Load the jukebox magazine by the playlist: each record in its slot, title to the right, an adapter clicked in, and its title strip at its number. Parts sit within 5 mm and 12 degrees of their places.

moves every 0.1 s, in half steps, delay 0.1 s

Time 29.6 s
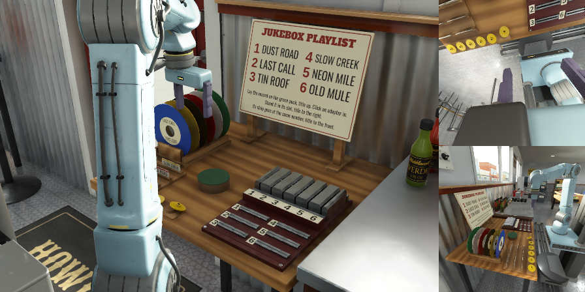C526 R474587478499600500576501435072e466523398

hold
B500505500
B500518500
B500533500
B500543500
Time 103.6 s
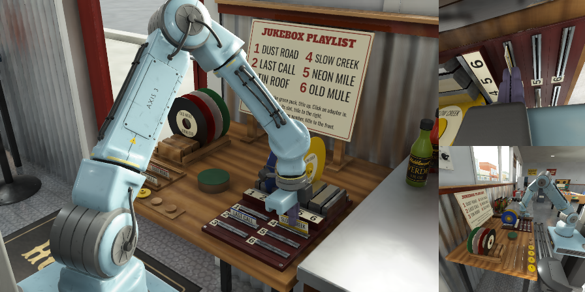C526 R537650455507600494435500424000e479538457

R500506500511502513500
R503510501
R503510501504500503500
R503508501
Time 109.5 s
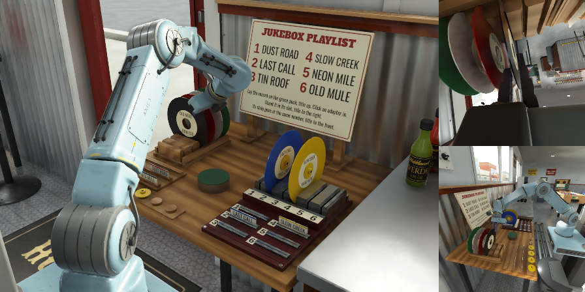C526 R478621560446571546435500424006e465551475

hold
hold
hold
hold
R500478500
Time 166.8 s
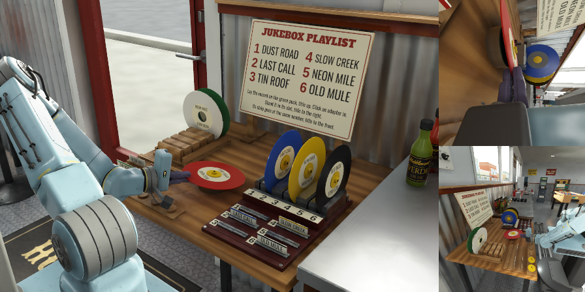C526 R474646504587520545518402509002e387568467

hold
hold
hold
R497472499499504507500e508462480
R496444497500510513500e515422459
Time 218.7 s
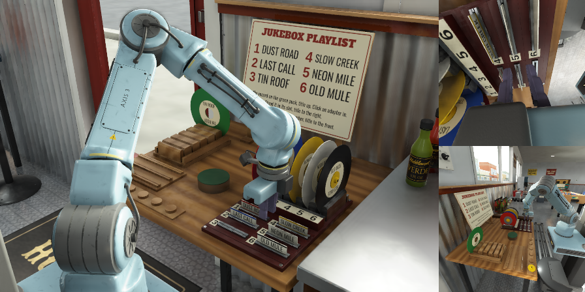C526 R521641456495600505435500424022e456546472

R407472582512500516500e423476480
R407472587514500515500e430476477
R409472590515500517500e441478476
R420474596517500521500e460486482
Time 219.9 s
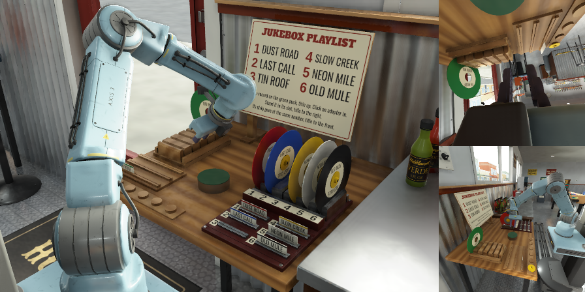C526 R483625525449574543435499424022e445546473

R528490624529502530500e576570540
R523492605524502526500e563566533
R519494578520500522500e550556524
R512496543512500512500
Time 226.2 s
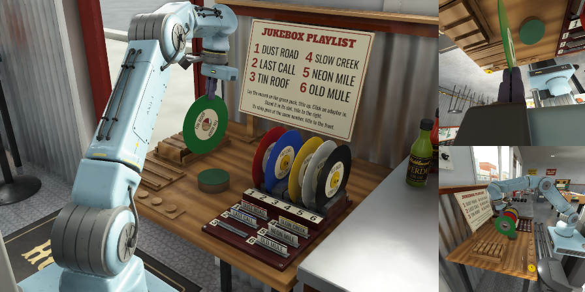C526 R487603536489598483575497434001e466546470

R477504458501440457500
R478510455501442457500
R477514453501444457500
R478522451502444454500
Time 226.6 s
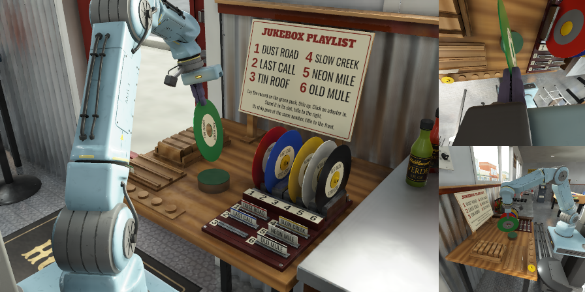C526 R482605527527596489591471471001e452533459

R478528451501446453500
R480534454503452452500
R480542456505456451500
R480548461506462454500
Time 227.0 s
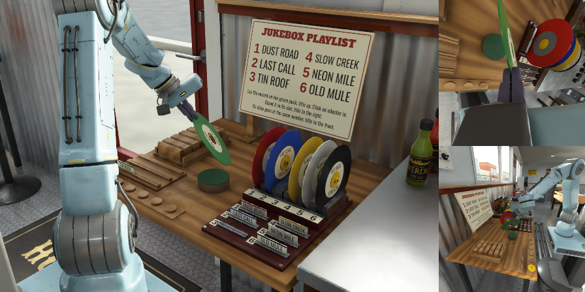C526 R478611516560579507579439504001e440525448

R482550469508470458500
R486554471509474460500
R487560473509478460500
R490564476512482461500
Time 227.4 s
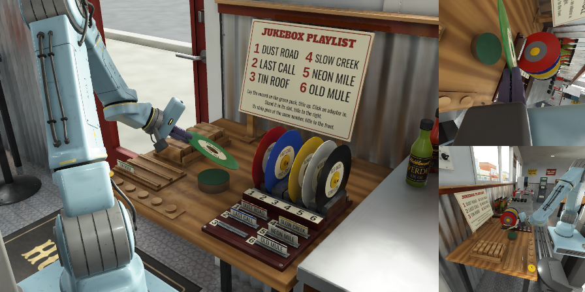C526 R475623509579556527554417515001e425527449

R492566479514484460500
R496562482514484462500
R496558484512484465500
R499536489507490479500
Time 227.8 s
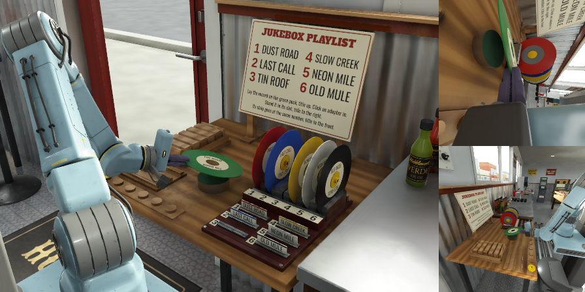C526 R473637505587528542525404511001e407545462

R500514496
hold
R500500500500500500500
hold
R500508500
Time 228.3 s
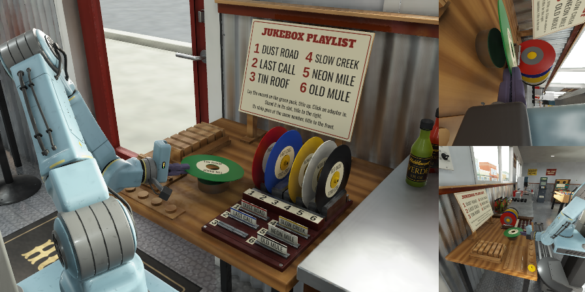C526 R473640504587521545519402509001e401554467

R502518499
R502524499
R500522500
R500514500
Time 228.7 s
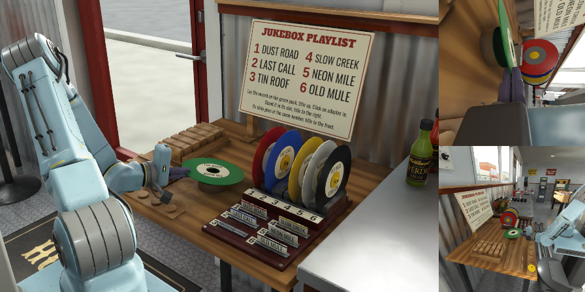C526 R474643504587521545519402509001e401557470

R500504500500500500518
hold
hold
hold
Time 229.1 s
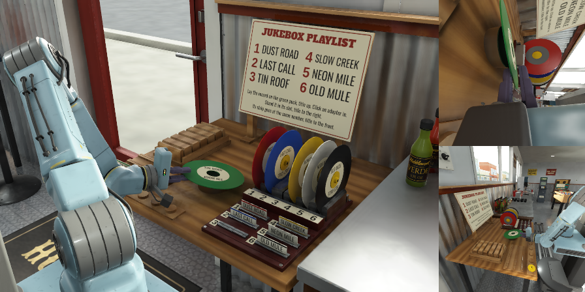C526 R474645504587521545519402509018e401559471

R500500500
R498508501496500509500
R497518499488500521500
R498524496484500530500
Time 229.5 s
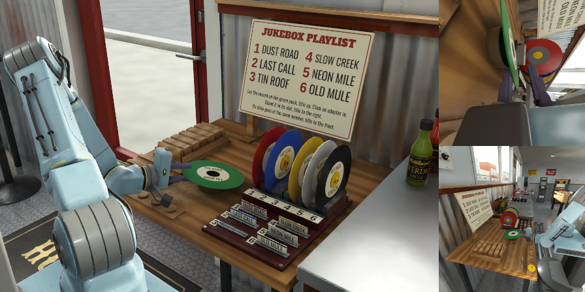C526 R473646504586524545521403511024e402558471

R496526497483500533500
R495528498484500530500
R495526498487500527500
R496518497489500519500
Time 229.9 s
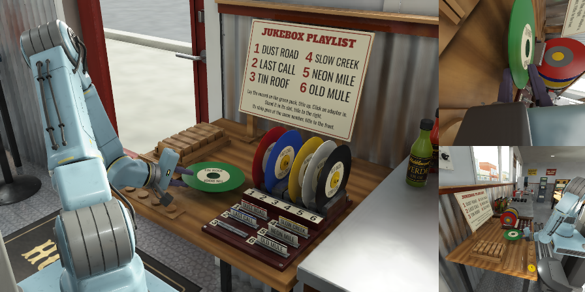C526 R473651503578548540542412522024e413549469

hold
hold
R479488495499500503500
R454476494497500508500
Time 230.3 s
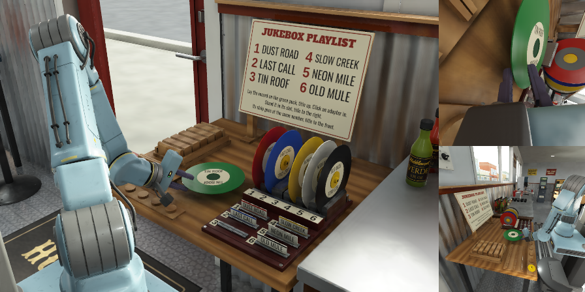C526 R472654503574556538549417526024e417547469

R430472508490500521500e513448454
R414476529483500533500e555442457
R410482538481502538500e579454474
R406486540478500542500e572472487
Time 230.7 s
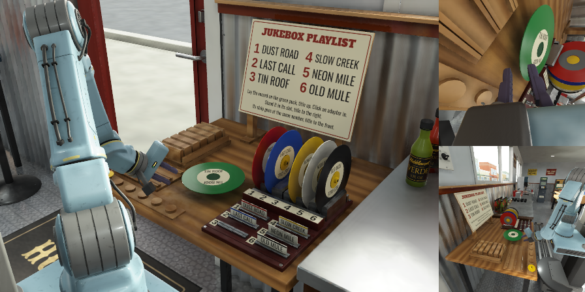C526 R455648506562571532563430532024e425535459

R403488544478500542497e557488498
R400494545477500543500
R395500545476500546500
R387502547476500550500
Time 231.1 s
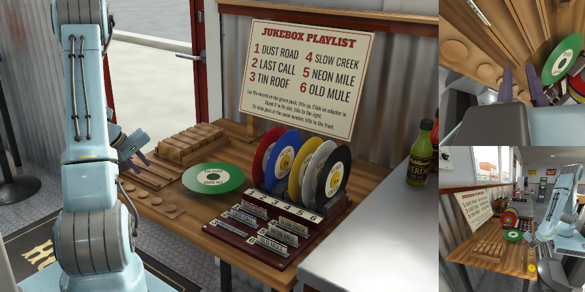C526 R436646514540589520579455541021e434534460

R387502547476500550500
R406504540478500542500
R432504529485500532500
R463502516491502518500
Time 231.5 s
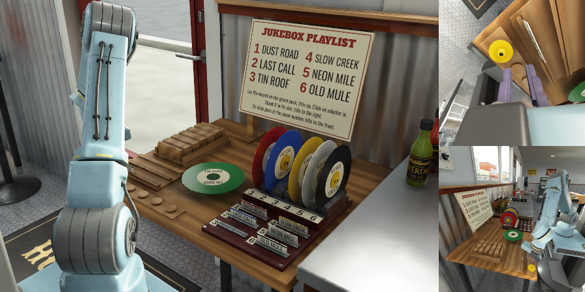C526 R413646523508600504588491546021e443542469

hold
hold
hold
hold
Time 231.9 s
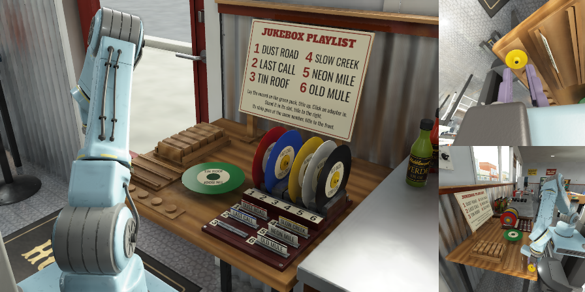C526 R409646525500600500589500546021e445545472

R500504500
R500522496
R500538491
R500538496
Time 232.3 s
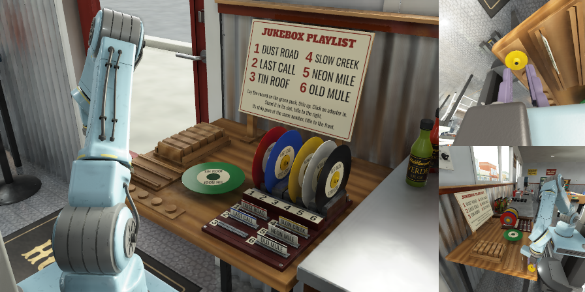C526 R409649525500600500589500546021e445547474

R502526499
R503514501
R503508501
hold
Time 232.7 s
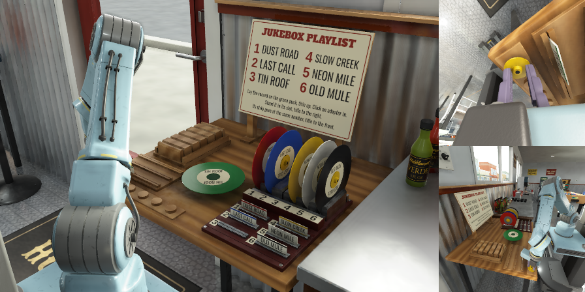C526 R409654524500600500589500545021e444549475

hold
R500500500500498500490
R500500500500500500490
R500502500500500500490
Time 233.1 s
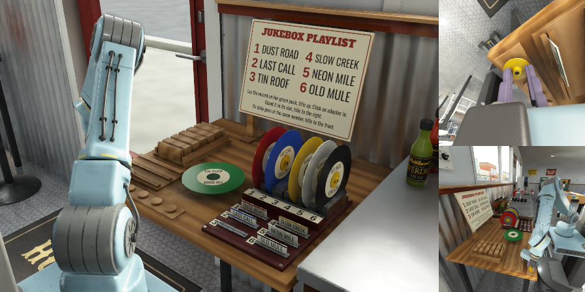C526 R409654524500600500589500546014e445549475

R500502500500500500486
hold
hold
hold
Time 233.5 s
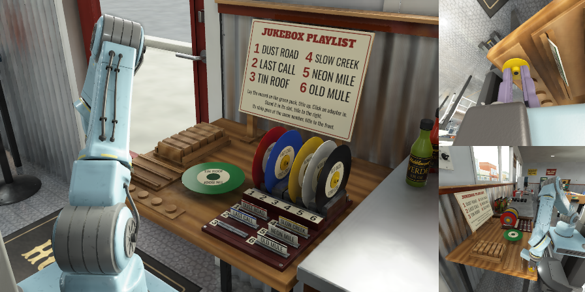C526 R409654524500600500589500546013e445549475

hold
R498474501
R504448500
R533444495
R564458490
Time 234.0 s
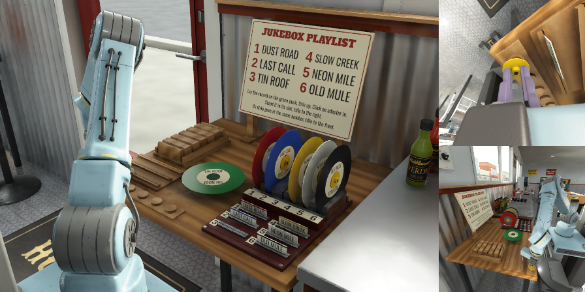C526 R409649524500600500589500546013e445546473

R591478486e564476471
R609494481
R620502481
R617500480
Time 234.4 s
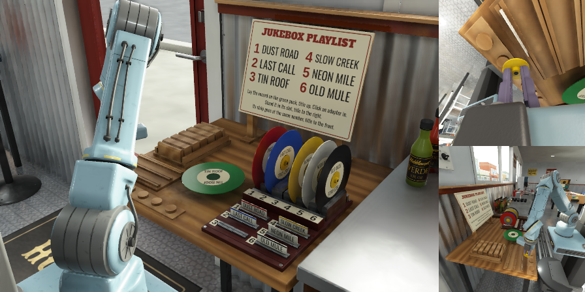C526 R428643522500600500589500546013e457540466

R615500481
R615502481
R617502480
R618502482
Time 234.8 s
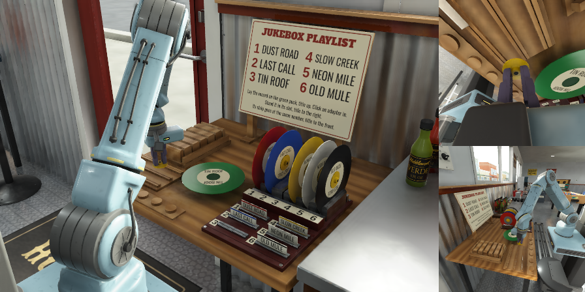C526 R454643517500600500589500546013e471538460

R614502481
R609506481
R590510484
R564514490
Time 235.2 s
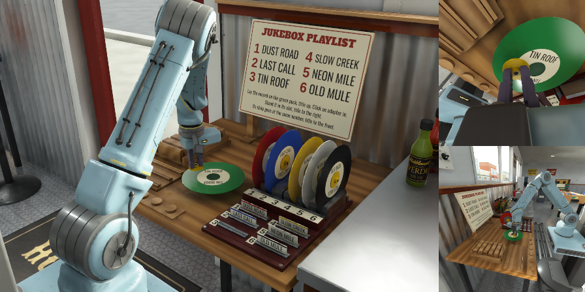C526 R479644513500600500589500546013e484538453

R531508496
hold
R500500500
hold
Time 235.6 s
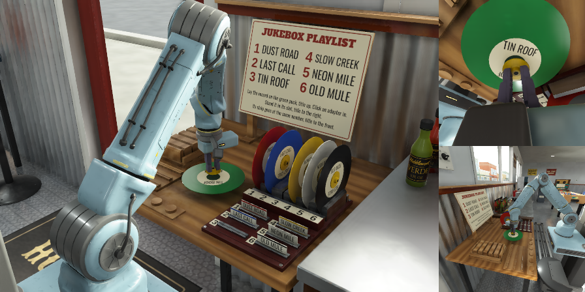C526 R488646512500600500589500546013e488540452

R500502500
R499512498
R498522496
R498524496
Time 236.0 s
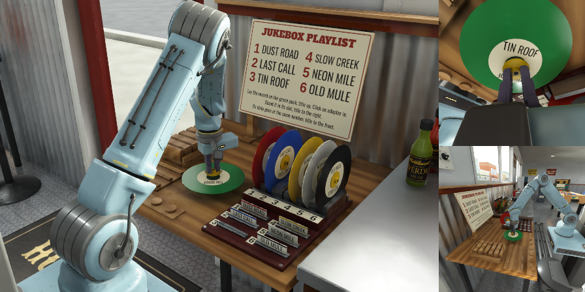C526 R488648512500600500589500546013e488540452

R499520498
R500518500
R500520500
R500522500
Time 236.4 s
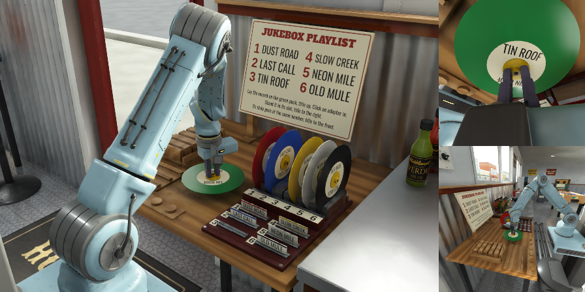C526 R488650511501600501589499546013e489542454

R500520500
R500508500
R500496500498502501500
R501490502500516500500
R499490503500534500500
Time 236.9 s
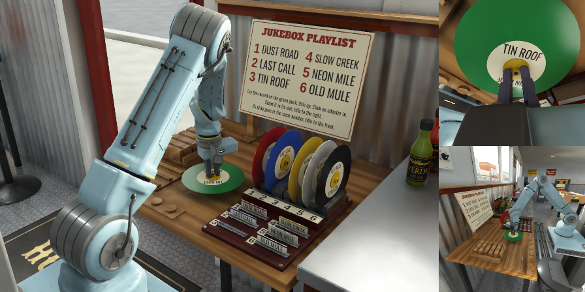C526 R488650511500600500590500544013e488541454

R497494504500552500500
R500498504500564500500
R500500504500568500500e486496507
R502500504500570500500
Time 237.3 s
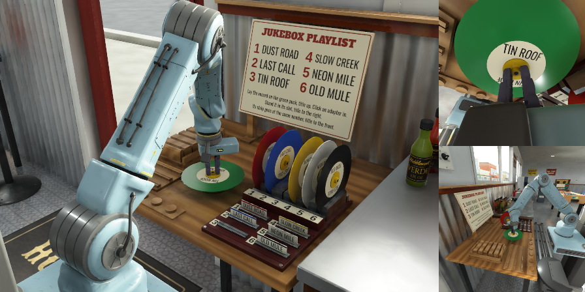C526 R487649512500600500600500510013e485540455

R502500504500572500500
R500498504500568500500
R502498504500554500500
R501498502500538500500
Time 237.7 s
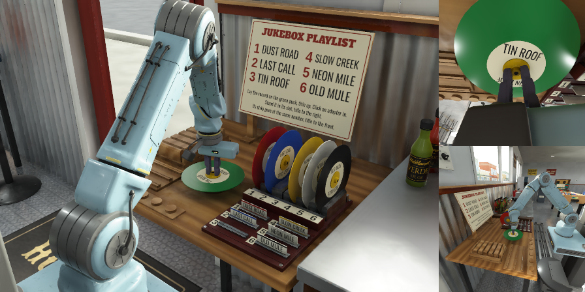C526 R488648513500600500588500453013e480539457

R501500502500522500500
hold
hold
hold
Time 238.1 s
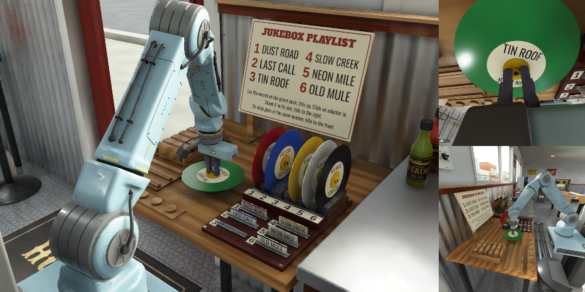C526 R488648513500600500581500441013e479539457

R499506498
R499512498500500500511
R500508500
hold
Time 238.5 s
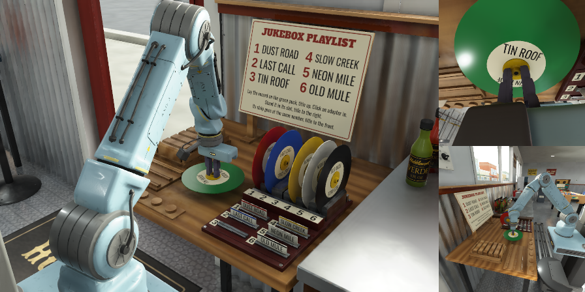C526 R488650513500600500581500442013e479540458

hold
hold
hold
hold
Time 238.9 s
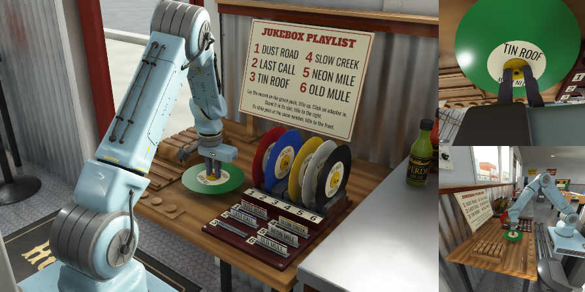C526 R488650513500600500581500442024e479540458

hold
R500498500499498498500
R495486498501494493500
R488474495499486485500
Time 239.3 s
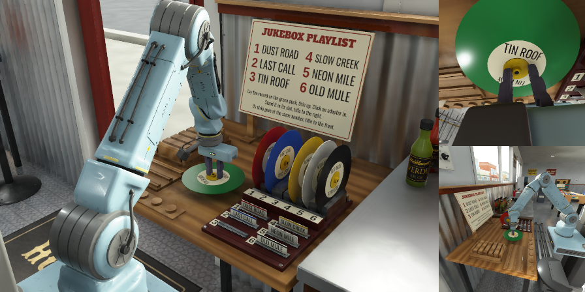C526 R488649513501600500582499443024e479540458

R479480488497472472500
R471494483496460460500
R468500480496456455500
R471500481497458457500
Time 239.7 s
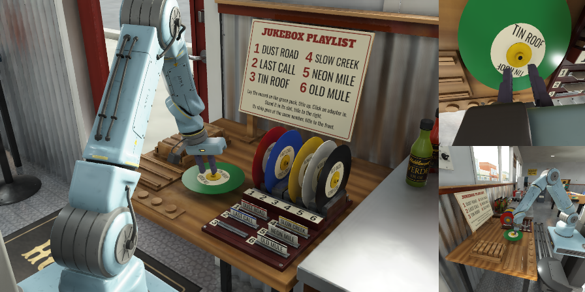C526 R483646510524597501590478463024e465535458

R471502483497460459500
R470500484498460461500
R472500485498462461500e398508506
R473502482497462459500
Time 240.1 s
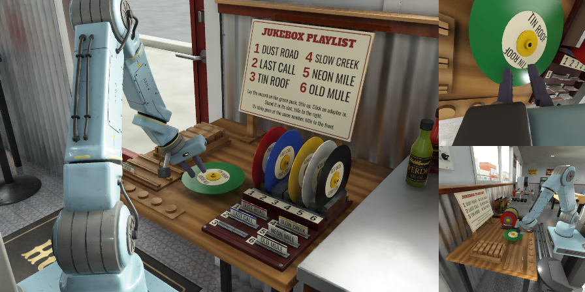C526 R477646506550586511586451491024e442533460

R471502481497460457500
R469502482497460457500
R469504482497460457500
R472510485498464465500
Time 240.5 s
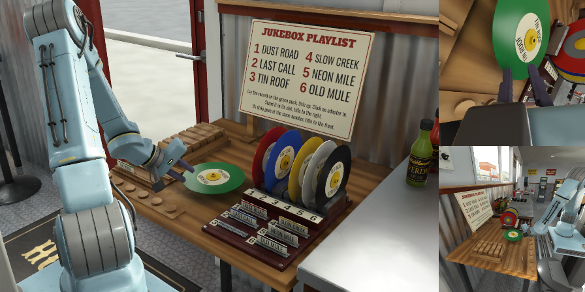C526 R470647502571564530561423519024e415540461

R481520489498476479500
R491522496498488487500
R497512499
hold
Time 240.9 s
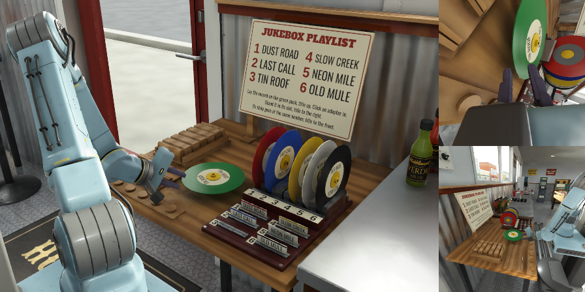C526 R467651500574556538550417526024e408545464

R500500500500500500500
hold
R508506503
R523516511
